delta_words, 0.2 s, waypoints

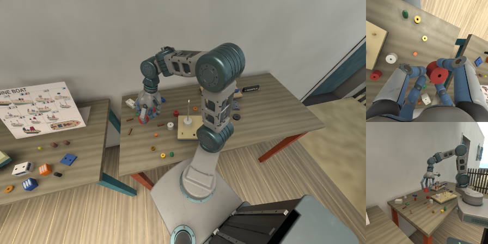R -183 537 431, -25 96 -14, -94 -20 28, 39, tips 0 -16 158, 44 0 159, 0 43 159, -16 0 157. Base. Head -35 54. Camera 754, 0 81 58, 100 0 0

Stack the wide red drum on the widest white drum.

R right 57 up 22 away 22 tipaway 0 close 14i491500499m500491498r499500500 B500500500
